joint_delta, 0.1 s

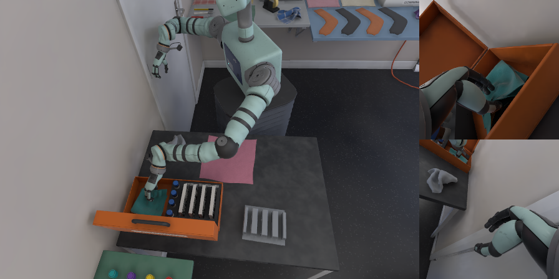R joints 54 68 -25 134 101 -102 73, 424 -180 223, 0 0 -100, 89 47 0, 36, tips 13 15 104, 18 63 105, 4 64 105. L joints 67 52 -72 73 56 -89 126, 646 361 32, 14 16 -98, -64 -74 -21, 25, tips 13 -21 105, 18 -58 105, 4 -58 105. Torso joints 243. Base. Camera 488 880 1010, -15 -58 -80, -93 35 -8

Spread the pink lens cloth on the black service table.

R500500500500500500500501t500500500i500500500 L504504508501529496482499t500500500i500500500m500500500 B500500500
